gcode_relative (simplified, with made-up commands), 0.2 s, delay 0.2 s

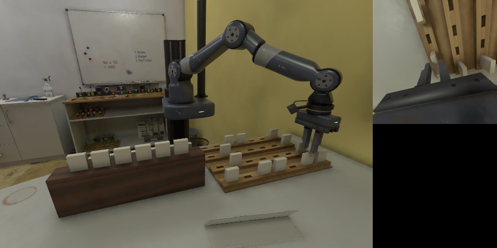R 590 359 88, 0 0 -100, -100 -9 0, 21. Base. Camera 1018 -149 359, -93 17 -32, 19 98 -3

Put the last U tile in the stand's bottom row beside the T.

G91 G1 X0.2 Y-0.1 Z-15.7
